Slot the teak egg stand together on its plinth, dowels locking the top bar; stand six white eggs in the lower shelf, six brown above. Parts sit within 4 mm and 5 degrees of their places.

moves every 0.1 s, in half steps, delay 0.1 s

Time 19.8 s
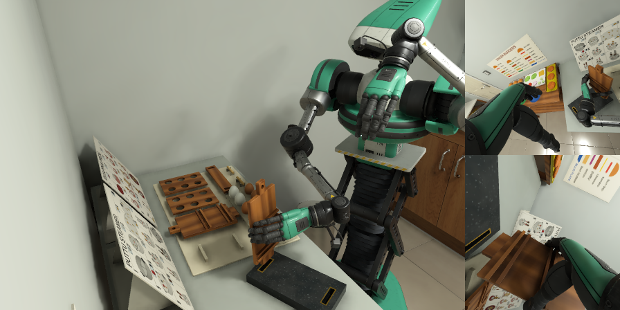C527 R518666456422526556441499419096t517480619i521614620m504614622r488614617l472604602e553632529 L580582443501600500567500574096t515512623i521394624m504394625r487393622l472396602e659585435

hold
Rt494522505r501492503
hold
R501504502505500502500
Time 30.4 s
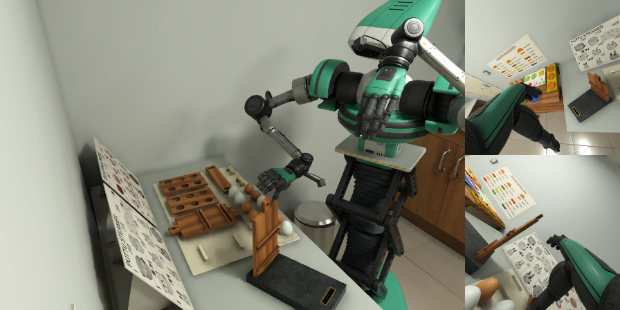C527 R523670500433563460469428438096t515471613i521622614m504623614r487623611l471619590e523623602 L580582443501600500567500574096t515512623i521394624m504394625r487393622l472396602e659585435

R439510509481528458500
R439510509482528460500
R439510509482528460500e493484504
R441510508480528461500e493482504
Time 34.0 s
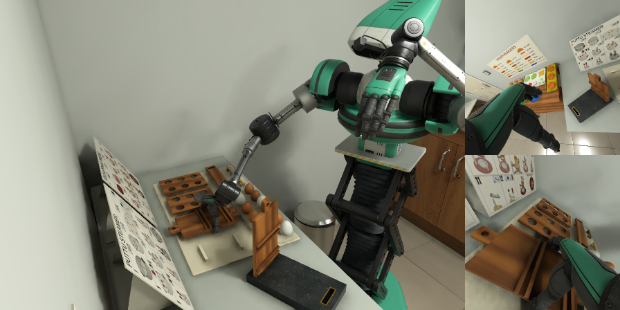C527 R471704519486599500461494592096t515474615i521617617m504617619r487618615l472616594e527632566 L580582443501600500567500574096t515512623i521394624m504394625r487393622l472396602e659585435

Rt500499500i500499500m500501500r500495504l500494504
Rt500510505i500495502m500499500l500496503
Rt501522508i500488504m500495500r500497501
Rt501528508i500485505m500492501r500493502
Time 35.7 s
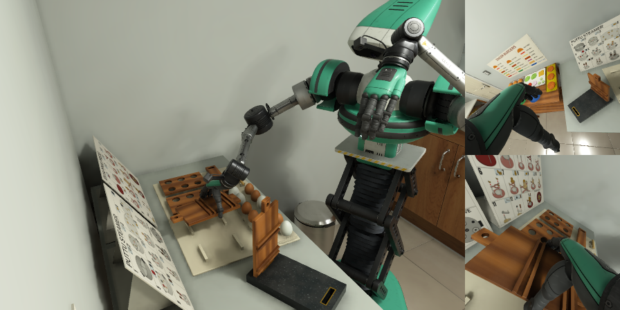C527 R474688518481598489444499583096t516479618i521614619m504614621r487614618l472607600e522627580 L580582443501600500567500574096t515512623i521394624m504394625r487393622l472396602e659585435

R532472493483464502500
R534474492483464502500t497524506m501490502
R537476492481464503500
R540476491480464501500e501468555
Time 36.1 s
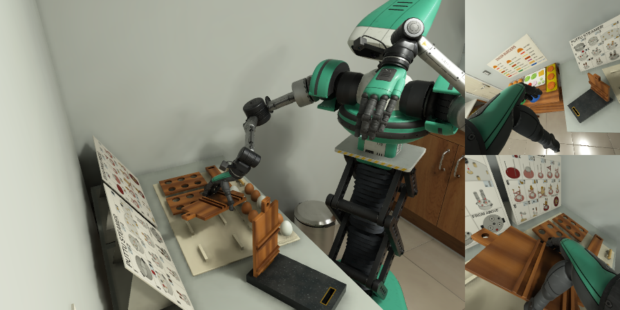C527 R481683515485595472424507565096t515479618i521614619m504614621r487614618l472607600e521624594 L580582443501600500567500574096t515512623i521394624m504394625r487393622l472396602e659585435

R542478490482466500500e502466553
R543478487482466500500t497523505r501492503l499499501
R544480489482464500500
R545478486479464499500
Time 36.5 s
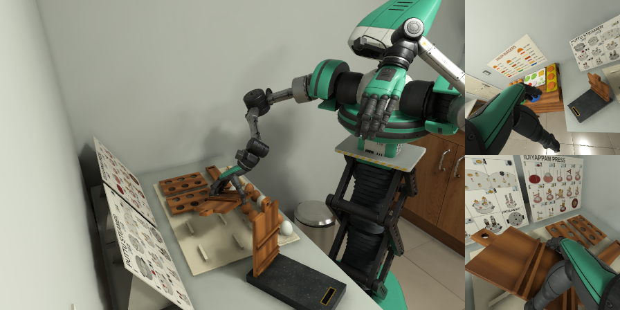C527 R491678512495589455409514539096t515480618i521614619m504614621r488614618l472607601e522616608 L580582443501600500567500574096t515512623i521394624m504394625r487393622l472396602e659585435

R545478486479466499500
R545480486481466498500t497521505r501490503
R545480486481466498500
R546480485479466499500
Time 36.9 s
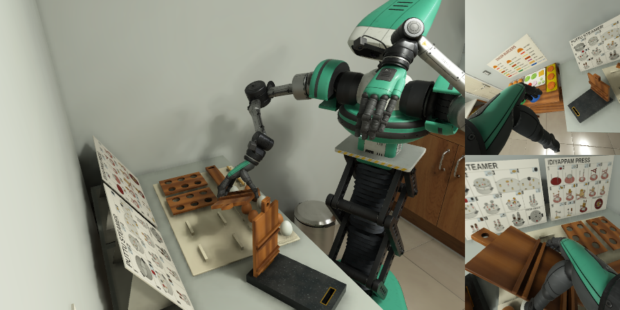C527 R500674509507583445403519516096t515480618i521614619m504614621r488614618l472606601e524611614 L580582443501600500567500574096t515512623i521394624m504394625r487393622l472396602e659585435

R548480484479466499500
R550480483480466497500
R552478482479466495500
R553478482477468494500
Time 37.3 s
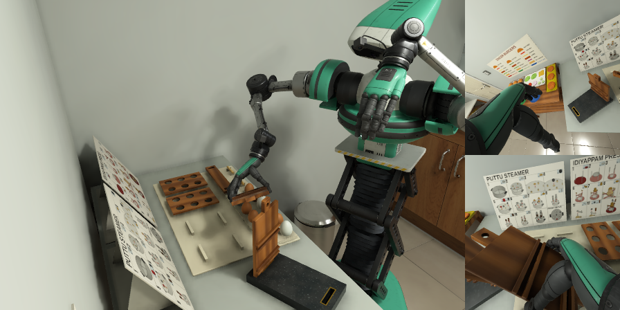C527 R511670505523574437403521489096t515480618i521614619m504614621r487614618l472606601e526605620 L580582443501600500567500574096t515512623i521394624m504394625r487393622l472396602e659585435

R554480479476470492500
R554482479475470490500
R553482477474470489500
R553482475474472489500t497520505l500499501
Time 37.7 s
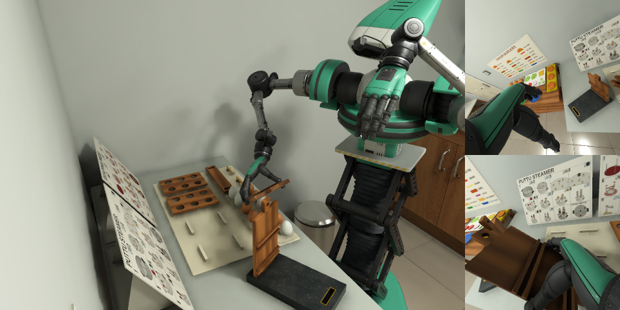C527 R525665500545558432411522460096t515480618i521614619m504614621r487614618l472606601e527603622 L580582443501600500567500574096t515512623i521394624m504394625r487393622l472396602e659585435

R552484474473476487500
R552488471472478485500
R551490467471478483500
R549492464470480482500t497519505r500489504l499501500
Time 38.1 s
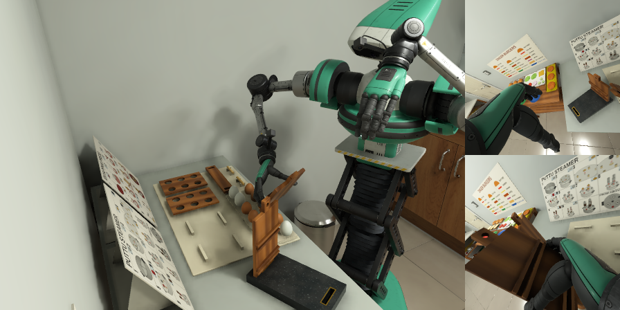C527 R535662495560541431420521444096t515480618i521614619m504614621r487614618l473605602e527606621 L580582443501600500567500574096t515512623i521394624m504394625r487393622l472396602e659585435

R547494460470482482500
R546496458470484482500
R546498454469484482500
R545498448467486483500t498519505r501488504
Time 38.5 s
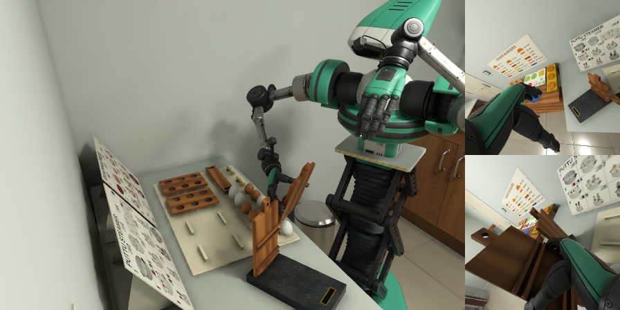C527 R546660486573517434431517429096t515479618i521614619m504613621r487613618l472605601e526617615 L580582443501600500567500574096t515512623i521394624m504394625r487393622l472396602e659585435

R543498440467488483500
R538498429465490484500e523588430
R533498416467492488500e528584414
R528500402473494491500
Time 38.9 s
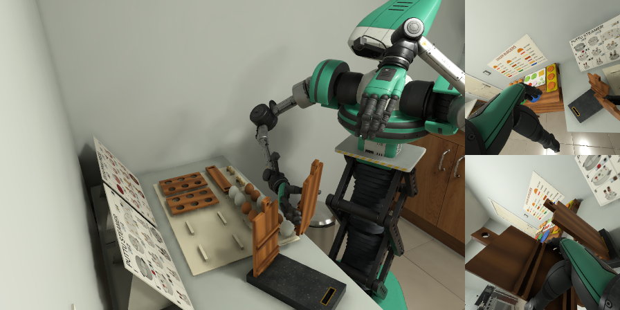C527 R555659473579492440440506420096t515479618i521614619m504613621r487613619l472605601e529633602 L580582443501600500567500574096t515512623i521394624m504394625r487393622l472396602e659585435

R524496393480498497500
R519496389488500499500
R516498386496502500500
R510502385498506501500
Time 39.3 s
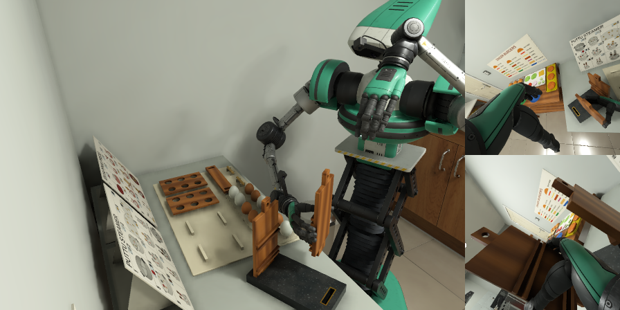C527 R560659451581482444442497418096t515479618i521614619m504613621r487613619l472606601e535645580 L580582443501600500567500574096t515512623i521394624m504394625r487393622l472396602e659585435

R507514391503510501500
R501526401506512504500
R495536424509512504500
R491544455510510502500t498518505r501487504l500501499
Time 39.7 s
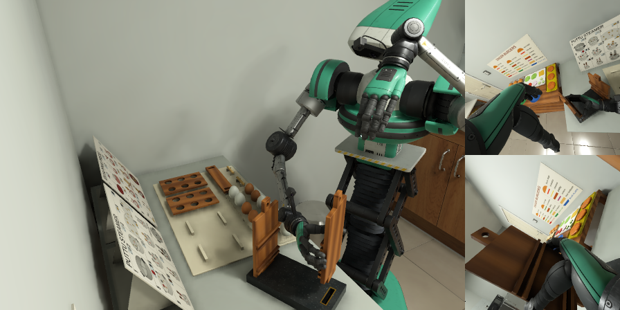C527 R562663429578483439438497421096t515479618i521614619m504613621r487613619l472606601e542647558 L580582443501600500567500574096t515512623i521394624m504394625r487393622l472396602e659585435

R490538480507508501500
R493520495
hold
hold
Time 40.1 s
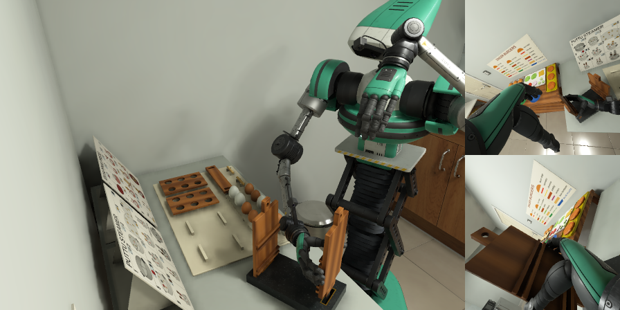C527 R560669424575486436435499424096t515479618i521614619m504613621r487613619l472606601e547647550 L580582443501600500567500574096t515512623i521394624m504394625r487393622l472396602e659585435

hold
R500514500502502499500
R499526498502504499500
R499524498
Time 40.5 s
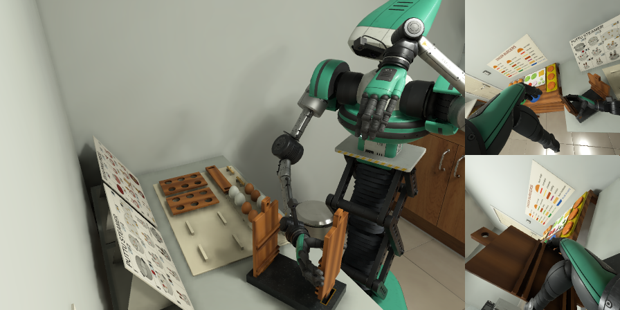C527 R560671424575486435434500425096t515479618i521614619m504613621r487613619l472606600e547647550 L580582443501600500567500574096t515512623i521394624m504394625r487393622l472396602e659585435

R499512498499502498500
R500508500
R500510500
R500514500
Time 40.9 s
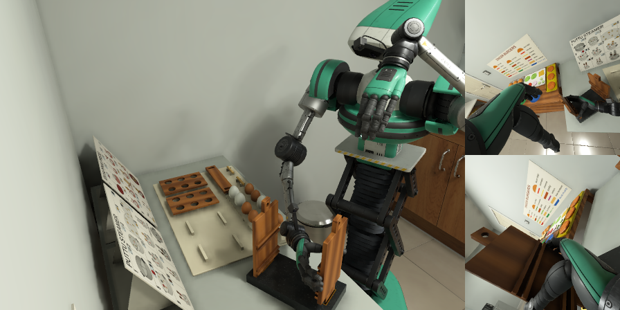C527 R560674424574485434433500425096t515479618i521614619m504613621r487613619l472606600e550648549 L580582443501600500567500574096t515512623i521394624m504394625r487393622l472396602e659585435

R500514500
R501508502
R501502502
hold
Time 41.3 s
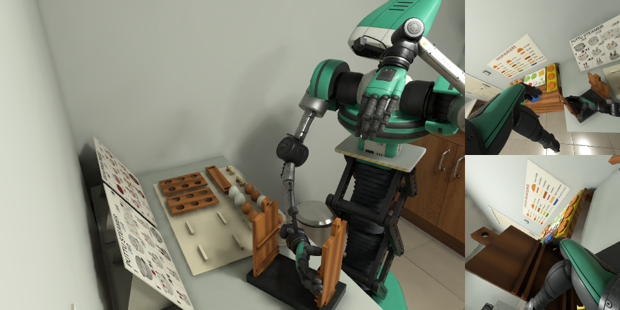C527 R560677424574485434433500425096t515479618i521614619m504613621r487613619l472606600e552648547 L580582443501600500567500574096t515512623i521394624m504394625r487393622l472396602e659585435

R500498500
hold
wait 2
R501506502
R501512502501500502500i499483505m501490502r501486504
